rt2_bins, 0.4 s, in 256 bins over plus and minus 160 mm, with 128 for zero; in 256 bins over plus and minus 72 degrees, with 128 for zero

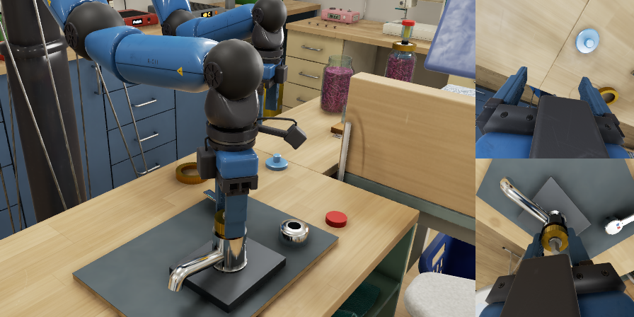R 641 -433 110, 0 0 -100, -62 79 0, 44. L 531 22 102, 0 0 -100, 0 -100 0, 94. Base. Camera 865 -967 499, -33 83 -45, 92 38 3

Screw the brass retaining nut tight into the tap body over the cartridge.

0 128 128 128 128 128 92 162 128 128 128 128 128 128 0 128 128 128
